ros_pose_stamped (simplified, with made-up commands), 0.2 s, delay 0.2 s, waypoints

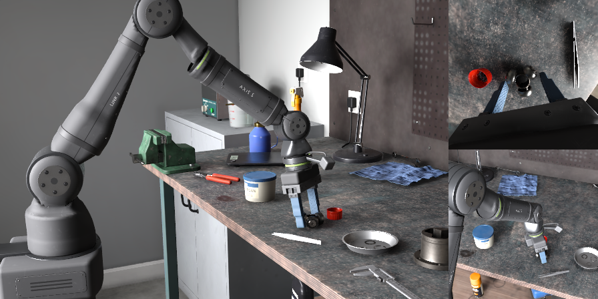R 595 -33 878, 14 -14 -98, -69 -72 0, 68. Camera 153 -1451 1360, 17 96 -21, 98 -18 -3
pose: {position: {x: 0.5947, y: -0.0333, z: 0.8783}, orientation: {x: 0.923, y: -0.371, z: 0.089, w: 0.037}}
gripper: {position: 0.0682}

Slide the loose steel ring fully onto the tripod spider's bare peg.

pose: {position: {x: 0.5810, y: -0.0198, z: 0.8787}, orientation: {x: 0.925, y: -0.372, z: 0.066, w: 0.027}}
